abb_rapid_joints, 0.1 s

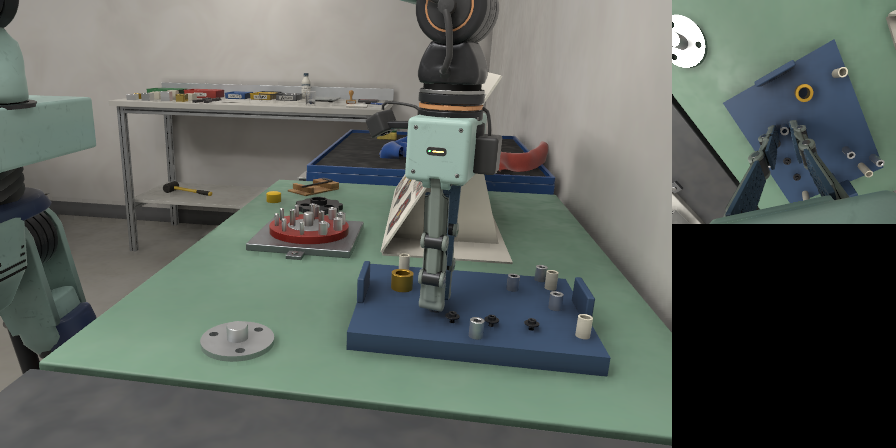R joints 3 60 -12 68 13 54 -3, 646 -103 901, -1 0 -100, 24 97 0, 22. Torso joints 437. Base. Camera 623 -681 1137, -14 95 -29, 99 15 2
MoveAbsJ [2.9,60.0,-11.9,68.0,12.8,53.6,-2.6], vmax, fine, tool0;
g_MoveTo 21.7;
Set_torso [437.1];
Set_base [0.0,0.0,0.0];

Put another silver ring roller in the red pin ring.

MoveAbsJ [2.9,60.0,-12.0,67.9,12.9,53.6,-2.1], vmax, fine, tool0;
g_MoveTo 10.8;
